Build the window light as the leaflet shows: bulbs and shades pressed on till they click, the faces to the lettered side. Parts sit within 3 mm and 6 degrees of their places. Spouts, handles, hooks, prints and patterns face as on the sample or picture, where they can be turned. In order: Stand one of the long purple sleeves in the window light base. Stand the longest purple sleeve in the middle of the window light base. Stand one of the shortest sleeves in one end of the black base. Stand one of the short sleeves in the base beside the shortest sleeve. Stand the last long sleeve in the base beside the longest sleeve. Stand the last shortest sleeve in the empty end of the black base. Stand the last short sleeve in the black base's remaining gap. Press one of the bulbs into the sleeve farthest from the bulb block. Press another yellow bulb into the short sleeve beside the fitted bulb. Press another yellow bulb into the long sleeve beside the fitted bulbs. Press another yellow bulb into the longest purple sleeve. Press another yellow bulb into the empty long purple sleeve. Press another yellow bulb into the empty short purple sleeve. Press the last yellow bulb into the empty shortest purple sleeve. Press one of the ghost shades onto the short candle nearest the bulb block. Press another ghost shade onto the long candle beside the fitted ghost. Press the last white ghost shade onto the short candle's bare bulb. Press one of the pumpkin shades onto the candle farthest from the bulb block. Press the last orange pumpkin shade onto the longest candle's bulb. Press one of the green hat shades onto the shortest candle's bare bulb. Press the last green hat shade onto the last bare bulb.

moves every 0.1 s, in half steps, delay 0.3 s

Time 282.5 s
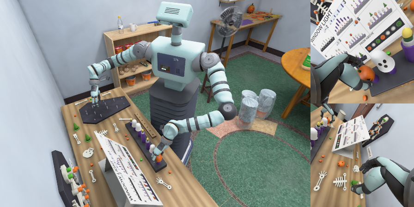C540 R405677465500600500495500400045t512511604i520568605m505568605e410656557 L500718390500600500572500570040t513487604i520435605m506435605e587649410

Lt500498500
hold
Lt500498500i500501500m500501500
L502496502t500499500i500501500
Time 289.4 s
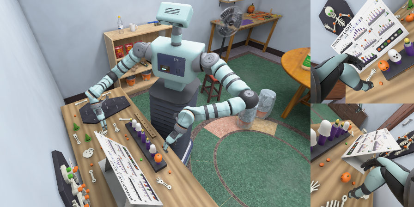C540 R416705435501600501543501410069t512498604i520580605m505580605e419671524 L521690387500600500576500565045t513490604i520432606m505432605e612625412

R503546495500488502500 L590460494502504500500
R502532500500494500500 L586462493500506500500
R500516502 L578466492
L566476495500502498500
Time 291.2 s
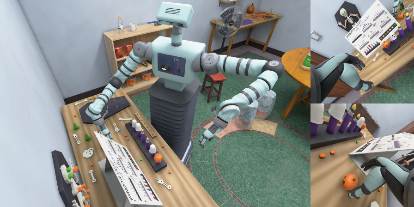C540 R419722429500600501560500420069t512498604i520580605m505580605e425674515 L559677384500600500580500560045t513490604i520432606m505432605e636605433

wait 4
R501514504t500506500i500493500m500494500
R501530506498500502500t500511500i500488500m500489500
R501536506t500512500i500487500m500488500
R499538504t500510500i500494500m500493500
R500528502t500504500i500496500m500495500
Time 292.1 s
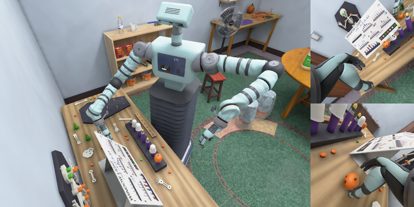C540 R419726429500600500560500420059t512503605i520574605m505575605e426675515 L559677384500600500580500560045t513490604i520432606m505432605e636604433

R500516502t500504500m500497500
Ri500497500
Rt500501500i500499500
Rt500502500i500498500m500498500
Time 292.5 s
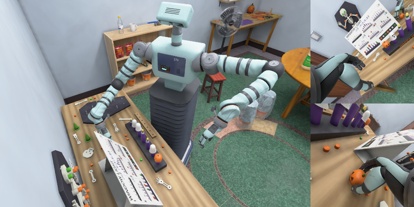C540 R419733429499600500560500420042t512512605i520566605m505567605e428676513 L559677384500600500580500560045t513490604i520432606m505432605e636604433

Rt501508499i499496500m500496499
Rt501513498i499494499m500494498
Rt501513498i499494499
R500496502t501510498m500495499
R500482502t500507499i500496500m500496500
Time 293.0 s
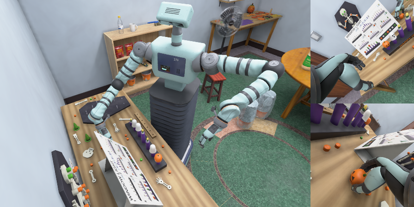C540 R419733429499600500560500420039t513513604i520565605m505565605e428676513 L559677384500600500580500560045t513490604i520432606m505432605e636604433

R501466504500502498500t500505500m500497500
R507450507500506498500t500504500i500497500m500498500
R514436512500510500500t500503500i500498500
R528430519500516500500m500499500e489502541
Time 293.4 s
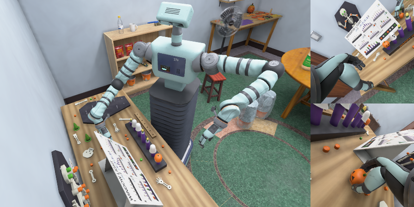C540 R419731429499600500560500420039t513513604i520565605m505565605e428676514 L559677384500600500580500560045t513490604i520432606m505432605e636604433

R543428527500518498500t500503500e492506546
R555430535500518498500e492504546
R563434536500518498500t500502500i500499500m500499500e495502540
R570436526500520498500e498500523
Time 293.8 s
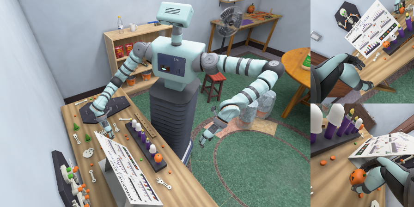C540 R426715433500600500550500414040t512512605i520565605m505565605e424676523 L559677384500600500580500560045t513490604i520432606m505432605e636604433

R571438514502520500500e500500502
R575442497502518500500
R578448482500518498500
R581454474500520498500
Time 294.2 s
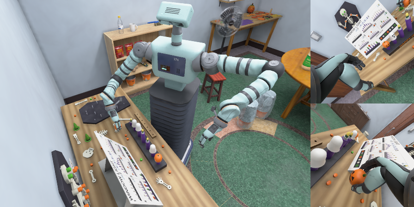C540 R440701439499600500537500407040t512512605i520565606m505565605e423676529 L559677384500600500580500560045t513490604i520432606m505432605e636604433

R582458471500520498500e527506436
R583466475500518498500e537508435
R585474477500516498500e542508438
R576486481500516500500
